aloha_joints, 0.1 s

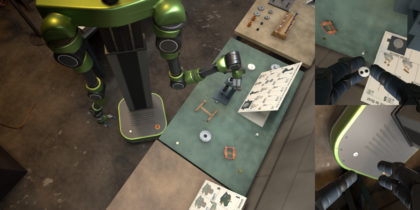R joints 101 -5 30 40 -41 95, 100 -253 465, -4 54 -84, -72 57 40, 29, tips 0 -24 145, 12 23 147, -12 23 146. L joints 76 5 131 -13 -103 -110, 221 640 1026, 50 20 -84, -72 63 -28, 6, tips 0 11 146, 12 -12 147, -12 -12 146. Torso joints 642. Base. Camera 694 78 2042, -40 5 -92, 16 99 -2
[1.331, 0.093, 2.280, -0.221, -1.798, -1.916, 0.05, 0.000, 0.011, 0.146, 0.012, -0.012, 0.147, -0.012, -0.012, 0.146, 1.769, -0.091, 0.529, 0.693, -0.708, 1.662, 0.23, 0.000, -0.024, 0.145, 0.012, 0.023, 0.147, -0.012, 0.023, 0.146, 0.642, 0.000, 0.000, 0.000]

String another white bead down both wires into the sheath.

[1.323, 0.228, 2.257, -0.347, -1.897, -2.507, 0.00, 0.000, 0.005, 0.144, 0.012, -0.008, 0.146, -0.012, -0.008, 0.145, 1.769, -0.093, 0.531, 0.692, -0.708, 1.662, 0.23, 0.000, -0.024, 0.145, 0.012, 0.023, 0.146, -0.012, 0.023, 0.146, 0.642, 0.000, 0.000, 0.000]
